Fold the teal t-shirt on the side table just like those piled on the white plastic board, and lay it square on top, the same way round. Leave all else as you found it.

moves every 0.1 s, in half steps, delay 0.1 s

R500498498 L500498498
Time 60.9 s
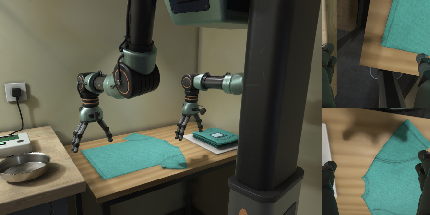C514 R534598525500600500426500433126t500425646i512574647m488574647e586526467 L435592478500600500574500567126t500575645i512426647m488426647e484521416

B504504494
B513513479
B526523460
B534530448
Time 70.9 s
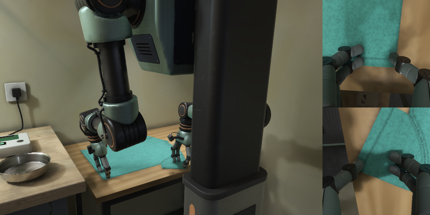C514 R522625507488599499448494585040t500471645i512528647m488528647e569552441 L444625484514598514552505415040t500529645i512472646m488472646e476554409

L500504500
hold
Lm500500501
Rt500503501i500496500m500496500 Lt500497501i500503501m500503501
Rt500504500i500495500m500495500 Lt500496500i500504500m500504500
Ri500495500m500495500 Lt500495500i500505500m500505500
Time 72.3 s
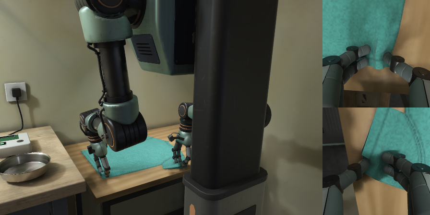C514 R523625507488599499448494585017t500481645i512515647m488517647e569552441 L444625484513598515553505415019t500518646i512485647m488481646e476554409

Rt500504501i500495500m500494500 Lt500495500i500505500m500504501
Rt500504501i500495500m500494500 Lt500495500i500505500m500504501
Rt500504501i500495500m500494500 Lt500495500i500505500m500504501
Rt500505500i500495500m500494500 Lt500495500i500505500m500505500
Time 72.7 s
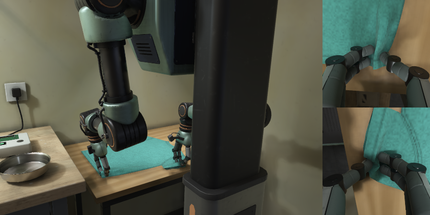C514 R522625508488599500448494585006t500487645i512509647m488511647e569552441 L444625485513598515553506415008t500513646i512490647m488485647e476554409

Rt500505500i500494500m500494500 Lt500495500i500505500m500505500
Rt500505500i500494500m500494500 Lt500495500i500506500m500505500
Rt500505500i500494500m500499500 Lt500494499i500506499m500505500
Rt500501500i500497499m500498500 Lt500493499i500506499m500500501
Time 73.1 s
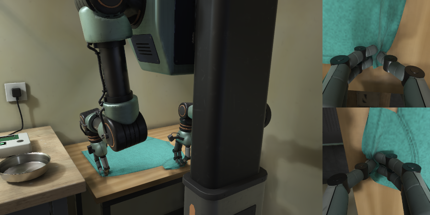C514 R522625508487599500448493585000t500491646i512505648m488507647e569552441 L444625485513598515553506415001t500509646i512494647m488488646e477554409

Rt500512494i500489494m500489495 Lt500493497i500506497m500503499
Rt500522487i500480489m500481491 Lt500482491i500515493m500512495
Rt500529481i500475485m500476487 Lt500473483i500524487m500521490
Rt500528482 Lt500470480i500526485m500522489
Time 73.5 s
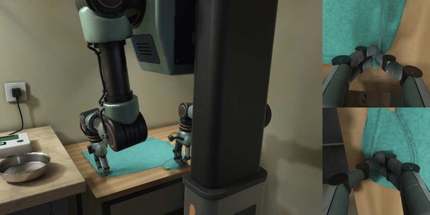C514 R522625508487599500448493585000t500493645i512504647m488505646e569552440 L444625485513598515553506415000t500507646i512495648m488491646e477554409

Lt500471481
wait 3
R502496496 L500500496
R502486496 L500494498498500498500
R500474500498500500500 L500488498496500498500
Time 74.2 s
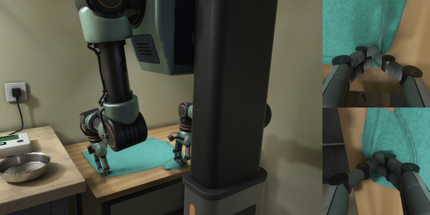C514 R523625507488599500448494585000t500493645i512504647m488505646e569552440 L444625484514598514552505415000t500506646i512495647m488492645e477554409

R498464504496500500500 L500484500496500498500
R495458507 L498480502496500496500
R493454511496500502500 L498478502496500496500
R490450515496500502500 L498478504494500495500
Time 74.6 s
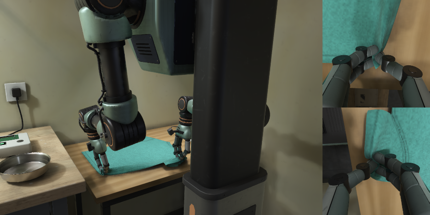C514 R521616509487599497448496585000t500493645i512504647m488505646e568552442 L444621485516598512553501415000t500506646i512495647m488492645e475554411

R490450521496500500500 L498478504494500495500
R485450526496500500500 L495478507495500493500
R482454530494500501500 L495478507495500493500
R480456534 L495480509494500495500
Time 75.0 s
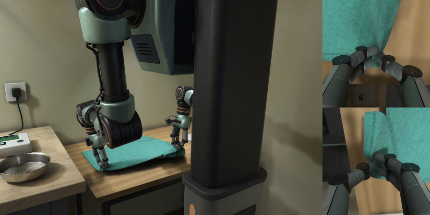C514 R518606514487599494448498585000t500493645i512504647m488505646e565554449 L443617486521598508552496415000t500506646i512495647m488492645e472554414

R480462536496500500500 L493482507494500495500
R475466539496500500500 L493484509494500495500
R475472541494500499500 L493486509494500495500
R473476543 L493488511494500495500
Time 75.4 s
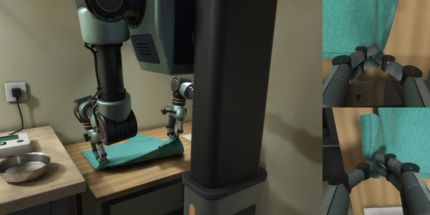C514 R513599522487599491448501585000t500493645i512504647m488505646e560555460 L442614489524597504552491415000t500506646i512495647m488492645e469554418

R475482541496500502500 L493490511494500495500
R475488539496500502500 L495492511494500497500
R480492536 L495496507494500497500
R488496521498500500500
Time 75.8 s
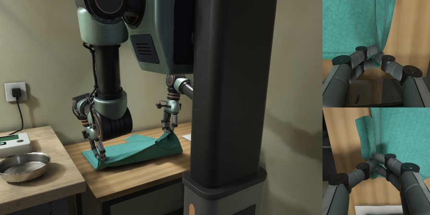C514 R508597531487598488447504585000t500493645i512504647m488505646e556554471 L440613491526597500552486416000t500506646i512495647m488492645e465553422

L498498500
R500498498
hold
L502498498
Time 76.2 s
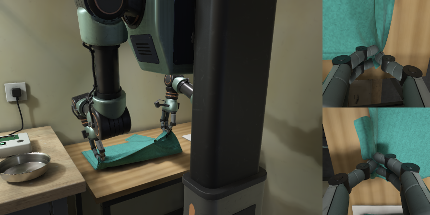C514 R508597532487598487448504585000t500493645i512504647m488505646e556554472 L440612491527596499552485416000t500506646i512495647m488492645e465552423

hold
hold
hold
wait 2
R490498515498500500500 L497498506494500497500
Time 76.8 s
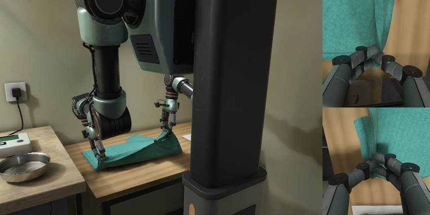C514 R507597532487598487448504585000t500493645i512504647m488505646e556554472 L440613491527596499552485416000t500506646i512495647m488492645e465552423

R480500532494500497500 L493498511489500493500
R472504547494500495500 L488500517489500493500
R470510549494500497500 L488504517491500495500
R472514547496500498500 L490504515492500497500
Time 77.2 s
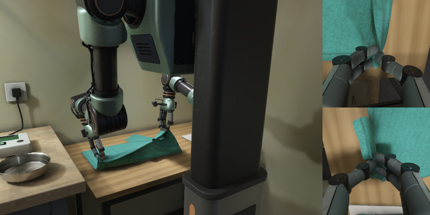C514 R504597537489598485448507585000t500493645i512504647m488505646e552552480 L439613493530595494551479417000t500506646i512495647m488492645e461551428

R475518541 L492504513492500497500
R477524540498500498500 L492506513492500497500
R478530538496502498500 L492508513492500497500
R478534536 L493512511492500497500
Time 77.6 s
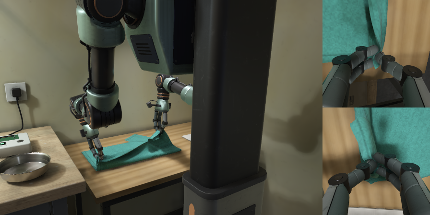C514 R498602548491598481448511585000t500493645i512504647m488505646e545547493 L437614497533594488550472418000t500506646i512495647m488492645e455547436

R480536532498500500500 L493514509492500497500
R485540528498500498500 L493514507492500497500
R487542523498500498500 L495514507492500497500
R490544515496500498500 L497514506492500497500
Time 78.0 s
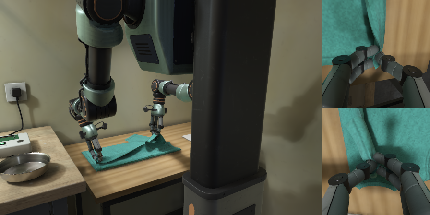C514 R494611554493597479449514585000t500493645i512504647m488505646e541541501 L435618499535592482550466420000t500506645i512495647m488492645e450542442

R493542511 L498514504492500497500
R497540506498500500500 L500514502494502497500
R498534502498500500500 L500512500494502497500
R500520498
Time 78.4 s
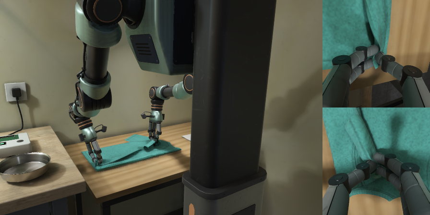C514 R492619557494597477449517584000t500493645i512503647m488505646e538536507 L435621500537590478548461422000t500506645i512495647m488492645e447538447

R500506498
hold
hold
L502498496
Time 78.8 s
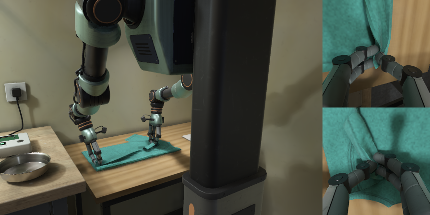C514 R492622557494597476449517584000t500493645i512503647m488505646e536533510 L435622500537590476548459422000t500506645i512495647m488492645e446537449

hold
hold
hold
Rt500524485i500479488m500481490 L500498498502498498500t500475484i500522488m500517492
R502498496t500510494i500494495m500494496 L500500498505496494500t500491493i500507494m500506497
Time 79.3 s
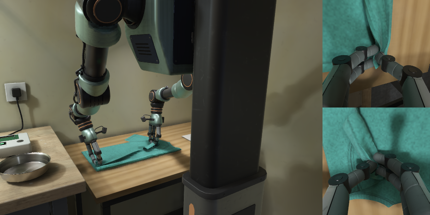C514 R492622557494597476449517584000t500493645i512503647m488505646e536533510 L435622500537590476548459422000t500506645i512495647m488492645e446537448

R500500498502500500500t500492500i500511499m500510500 L498500498t500509499i500490499m500492501
R498500502504500502500t500485501i500517500m500516501 L498500502504500500500t500516500i500484499m500487501
R495500507506500503500t500482501i500519500m500517501 L495498507506500505500t500518501i500483500m500486501
R495500511507500505500t500489501i500511501m500510501 L495500509507502509500t500511501i500489501m500492501
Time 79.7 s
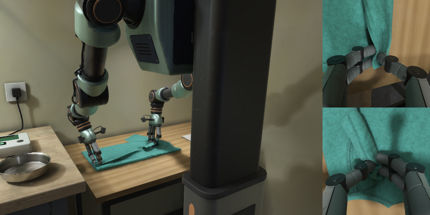C514 R491622558493597478448515584014t500484645i512514646m488515646e536533509 L434622501539590479548461422014t500516645i512485646m488484646e445537448

R490498517511500505500t500497500i500504500m500503500 L492498513509502509500t500503501i500496501
R488498519514500504500 L492498517511500509500
R485498522516500504500 L490498519511500509500t500497499i500502499m500502499
R485498524516500504500 L488498521511500509500t500494498i500506499m500505499
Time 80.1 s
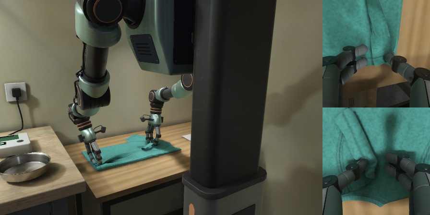C514 R490623561490598484448509585027t500477645i512522647m488521647e536533509 L432622504534593484550468420027t500523646i512478647m488478647e447538447

R485496524515500506500 L485496522513502510500t500496498i500504499m500504499
R483494524513500506500 L487494523513500510500t500502501i500499501m500499501
R485490526513500508500 L488492521513500508500i500497501m500497501
R485486526513500508500 L488488521513500508500
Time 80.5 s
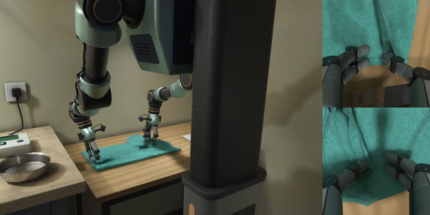C514 R485623568486599495448497585027t500477645i512521646m488521647e534532510 L429622509527596493552479417022t500520645i512481647m488481646e448539446

R490480521509500505500 L486480519513500508500
R490468519506500503500 L490470519511500507500
R490452515504500502500 L490456515511500507500
R493442511 L492442515513500508500
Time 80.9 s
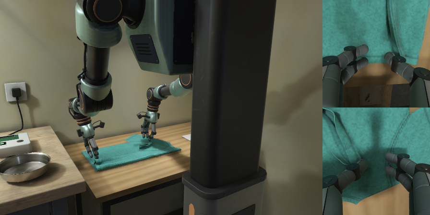C514 R482618573483599501448490585027t500477645i512521646m488521647e535532510 L426618514522598501552489415025t500522646i512480647m488479647e450541444

R498434504 L495434507513500508500
R500432502 L498432504511500507500
R500454498 L498454500507500505500
hold
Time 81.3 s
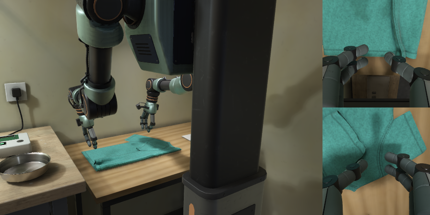C514 R482605574482598502448489585027t500477645i512521646m488521647e536534508 L425605516516598510553500415025t500522646i512480647m488479647e454544440

L500498500
R500498500
hold
hold
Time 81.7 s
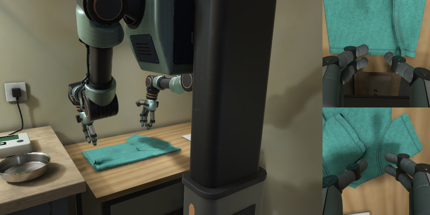C514 R481605574483598501448490585027t500477645i512521646m488521647e536534508 L424604516516598510553500415025t500522646i512480647m488479647e454544440

hold
hold
hold
L511522477507500505500
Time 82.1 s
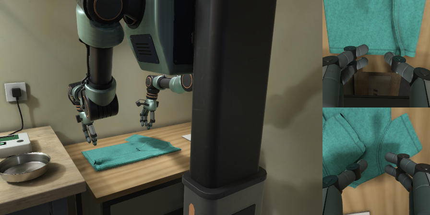C514 R481604574482598501448490585027t500477645i512521646m488521647e536534508 L425604516516598510553500415025t500522646i512480647m488479647e454544440

L521544454513500508500
L529552437517500510500
R502494496 L529542441517500510500
L530540445515500510500
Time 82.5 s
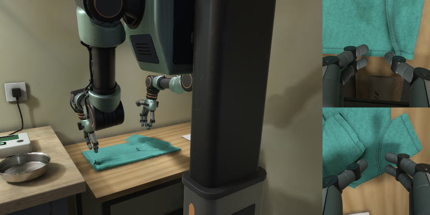C514 R481604574482598501448490585027t500477645i512521646m488521647e536534508 L428612508511598519552511415026t500522646i512480647m488479647e464552425

L525536457513500508500
L518534468509500505500
L508528483506500505500
L503522494
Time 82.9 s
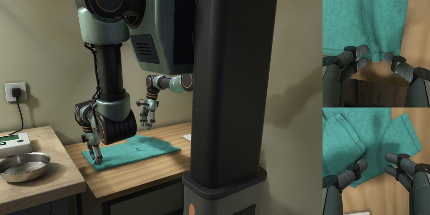C514 R482604574482598501448490585027t500477645i512521646m488521647e536534508 L433619500506596526552519417026t500522646i512480647m488479647e469554417

L498516502
L493506511
L490502515
L490500519
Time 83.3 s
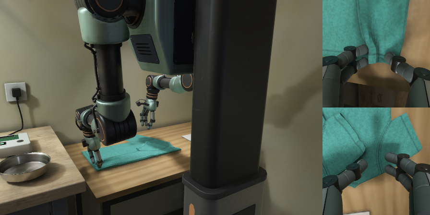C514 R481604574482598501448490585027t500477645i512521646m488521647e536534508 L432623501505596527551521417026t500522646i512480647m488479647e468554418

L488500519
L488500519
L488500519
L490500519
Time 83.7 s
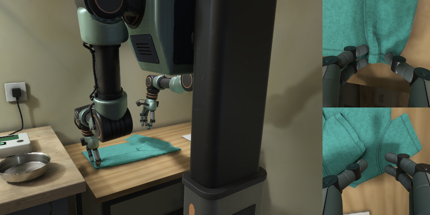C514 R481604574482598501448490585027t500477645i512521646m488521647e536534508 L430623505505596527551520417026t500522646i512480647m488479647e466553421

L490500519
L490500517
L490500515
L490500513
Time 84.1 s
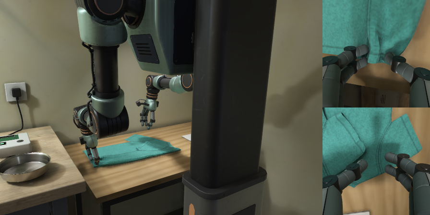C514 R481604574482598501448490585027t500477645i512521646m488521647e536534508 L427623509505596527551520417026t500522646i512480647m488479647e462551426

L493500511502500500500
L495498509
L495496506t500500499
L498490504
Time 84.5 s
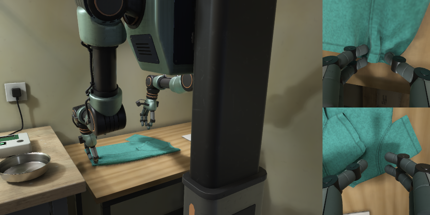C514 R481604574482598501448490585027t500477645i512521646m488521647e536534508 L426623512505596527551521417026t500522646i512480647m488479647e460551428

L498478504
L497458508
L497442512t500500501
L496428518
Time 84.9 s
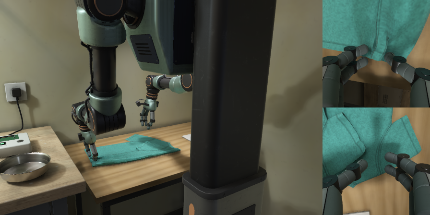C514 R481604574482598501448490585027t500477645i512521646m488521647e536534508 L425618513505596528551521417026t500522645i512480647m488479647e461550428

L494424521
L494448515
L497478506
hold
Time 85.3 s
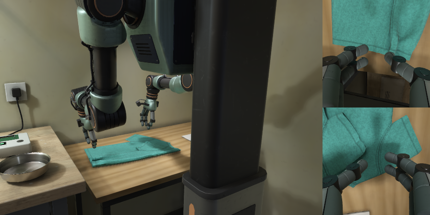C514 R481604574482598501448490585027t500477645i512521646m488521647e536534508 L424606517505596528551521417026t500522646i512480647m488479647e460549431

hold
L505506494496500498500t500504500i500496500m500496500
L509516493492500497500t500511500i500488500m500489500
L511526491491500495500
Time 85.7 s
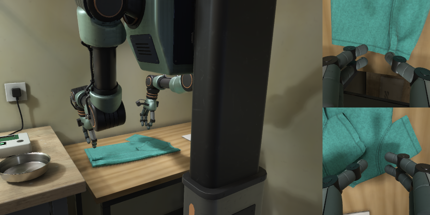C514 R481604574482598501448490585027t500477645i512521646m488521647e536534508 L424608516507597525552518416034t500526646i512476647m488475647e460549432

L511532489491500495500
L512534485489500495500
L514534485487500494500
L514532487487500494500
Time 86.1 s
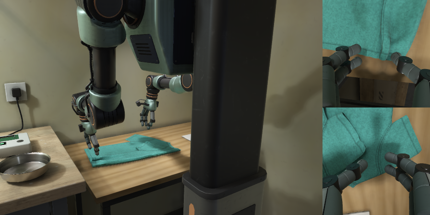C514 R481604574482598501448490585027t500477645i512521646m488521647e536534508 L427614514510598518552510415048t500533646i512468647m488468647e459548433

L511532489489500495500
L511528489491500495500
L509522491493500495500
L505516493
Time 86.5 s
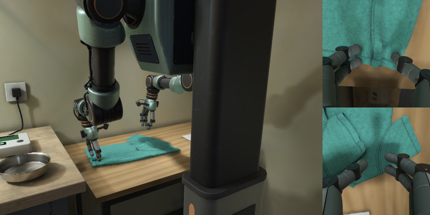C514 R481604575482598501448490585027t500477645i512521646m488521647e536534508 L429621512514598510552501415048t500533646i512468647m488468647e457547436

L502512496
L500510498
L500510498
L500510498
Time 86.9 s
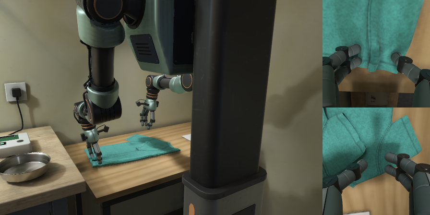C514 R481604574482598501448490585027t500477645i512521646m488521647e536534508 L429624512515598509552500415048t500533646i512468647m488468647e456546438

L502508498
L502504498
hold
hold
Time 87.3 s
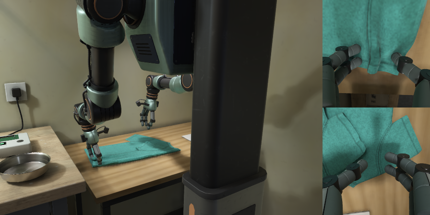C514 R481604574482598501448490585027t500477645i512521646m488521647e536534508 L429625512514598510552501415048t500533646i512468647m488469646e456546438

hold
L503504494t500509499i500492499m500490500
L505504493t500514499i500489499m500484500
L507502489t500515499i500491500m500483500
L507502489t500511499m500485500
L506502487t500502500m500489500
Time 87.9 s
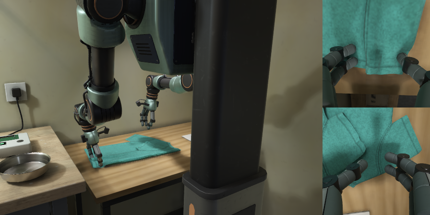C514 R481604574482598501448490585027t500477645i512521646m488521647e536534508 L430625511514598510552501415072t500547645i512458647m488457646e457547436

L506502487t500497501
L508500485t500495501i500502500m500502501
L508500485t500491501i500506500m500510501
L508500485t500488499i500510499m500516500
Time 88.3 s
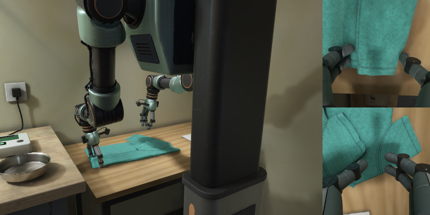C514 R481604574482598501448490585027t500477645i512521646m488521647e536534508 L431625509514598510552501415073t500545645i512458647m488451646e459548434

L508502485t500489499i500509499m500515500
L508502487i500507499m500512499
L508502487t500496500i500505500m500508500
L508502487i500504500m500506500
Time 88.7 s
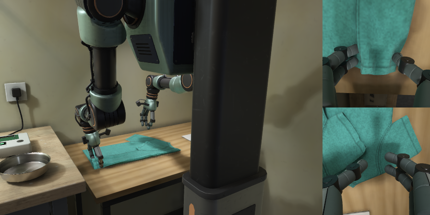C514 R481604574482598501448490585027t500477645i512521646m488521647e536534508 L432625507514598510552501415050t500533645i512468646m488465646e460549432

L507500489
L505492493
L502480496
L496456502500500498500
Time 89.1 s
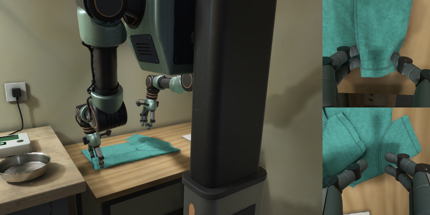C514 R481604574482598501448490585027t500477645i512521646m488521647e536534508 L433624505515598509552500415045t500532645i512471646m488469646e461550431

L491436509500500496500
L482420518502500496500t500504501i500494501m500496501
L479420524502500496500t500513501i500486501m500487501
L484448518
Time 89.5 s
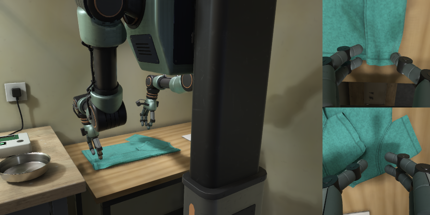C514 R481604574482598501448490585027t500477645i512521646m488521647e536534508 L430611508516598511552500415049t500534645i512468646m488468646e459549433

Lt500508500
hold
hold
B501499501
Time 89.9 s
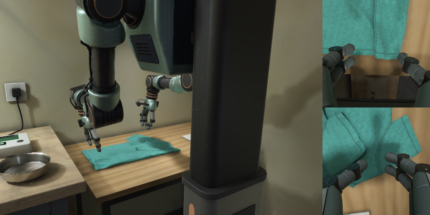C514 R481604574482598501448490585027t500477645i512521646m488521647e536534508 L429607510517598511552500415070t500544646i512457647m488457647e458548434

L502498498 B506493508
B516482521
B526470535
B534461544
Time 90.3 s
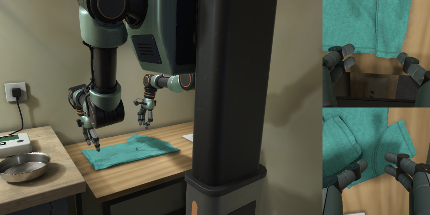C514 R475603578483598501444489582027t500477645i512521646m488521647e533534517 L426607511517598512557500418070t500544646i512457647m488457647e460548438

B536458547
B534461544
B526470535
B516482522
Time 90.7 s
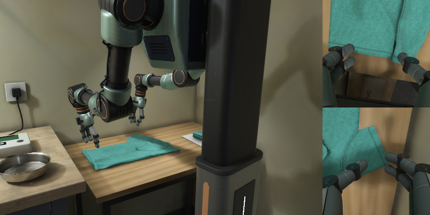C514 R463605593482598498435490575027t500477645i512521646m488521647e528534533 L422607521515598513566500425070t500544646i512457647m488457647e463548448

hold
hold
hold
hold
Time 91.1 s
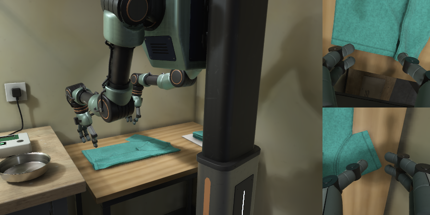C514 R460604592483598498433489573027t500477645i512521646m488521647e526535538 L421607519515598514568500426070t500544646i512457647m488457647e464548451

hold
hold
hold
hold
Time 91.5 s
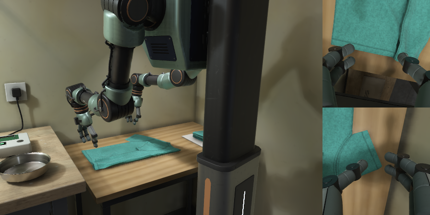C514 R460605594483598498433490574027t500477645i512521646m488521647e526534538 L421607521515598514568500426070t500544646i512457647m488457647e464548451

hold
hold
hold
R502508500e498504504 L500508500e496508504
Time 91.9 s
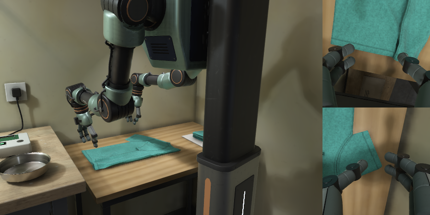C514 R460604593483598498433490573027t500477645i512521646m488521647e526534538 L421607520515598514568500426070t500544646i512457647m488457647e464548451

R502522500e498520504 L500522500e496524504
R502538498e498536504 L500540498e498538502
R500546498e498540504 L502548498e498544502
R500548498e496540504 L502548498e498544502
